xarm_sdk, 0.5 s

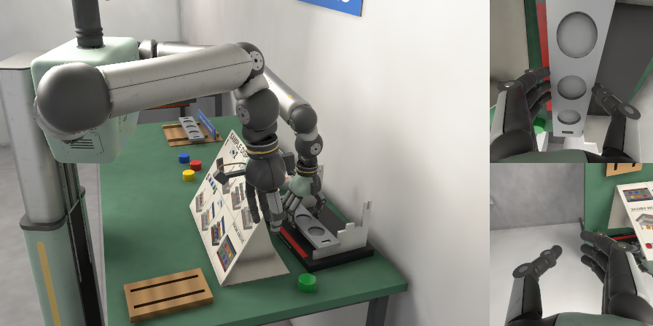R 499 -369 1131, 13 4 -99, -31 95 0, 29, tips 0 -24 145, 23 23 147, 0 22 147, -23 22 147. L 610 18 897, 0 1 -100, 91 41 0, 62, tips 0 41 145, 23 -38 147, 0 -38 146, -23 -38 147. Base. Camera 466 -1142 1617, -2 90 -43, 100 3 1
right.set_servo_cartesian([498.8, -369.4, 1131.4, 180.0, 7.8, -162.1])
right.set_gripper_position(194)
right.move_thumb(0.0, -24.2, 145.1)
right.move_index(23.0, 22.6, 146.6)
right.move_middle(0.0, 22.3, 146.6)
right.move_ring(-23.0, 22.5, 146.7)
left.set_servo_cartesian([610.4, 18.4, 896.9, -179.9, -0.4, 114.3])
left.set_gripper_position(419)
left.move_thumb(0.0, 41.4, 144.8)
left.move_index(23.0, -38.5, 146.5)
left.move_middle(0.0, -38.5, 146.5)
left.move_ring(-23.0, -38.5, 146.7)
base.move(0.0, 0.0, 0.0)

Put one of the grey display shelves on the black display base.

right.set_servo_cartesian([498.8, -369.4, 1131.3, 180.1, 7.8, -162.2])
right.set_gripper_position(195)
right.move_thumb(0.0, -24.6, 145.0)
right.move_index(23.0, 22.8, 146.6)
right.move_middle(0.0, 22.2, 146.5)
right.move_ring(-23.0, 22.6, 146.6)
left.set_servo_cartesian([610.4, 18.5, 885.7, -179.9, -0.4, 114.3])
left.set_gripper_position(318)
left.move_thumb(0.0, 15.5, 139.8)
left.move_index(23.0, -24.5, 144.5)
left.move_middle(0.0, -24.5, 144.5)
left.move_ring(-23.0, -24.7, 144.6)
